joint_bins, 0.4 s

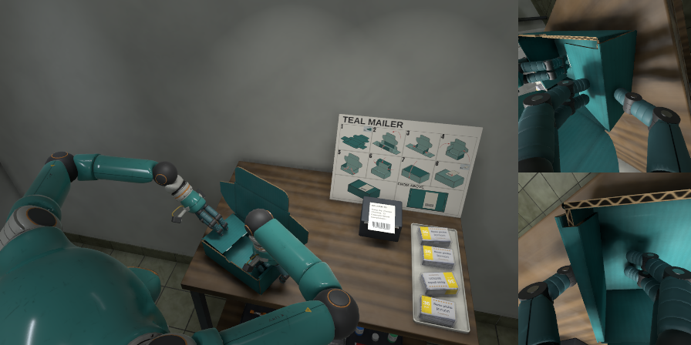R joints 85 45 -70 103 69 -87 -12, 479 -89 822, 13 -4 -99, 3 100 -3, 53, tips 0 -35 145, 12 35 146, -12 34 147. L joints 63 70 -52 115 89 -48 -42, 471 120 870, 20 -61 -77, 14 80 -59, 32, tips 0 21 144, 12 -27 146, -12 -28 146. Torso joints 444. Base. Camera -24 -545 1791, 55 52 -65, 66 -75 -6

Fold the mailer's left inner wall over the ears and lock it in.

128 128 128 128 128 128 128 136 128 128 128 128 128 128 128 128 128 144 120 117 136 92 104 166 52 128 128 128 128 128 128 128 128 128 128 128 128 128
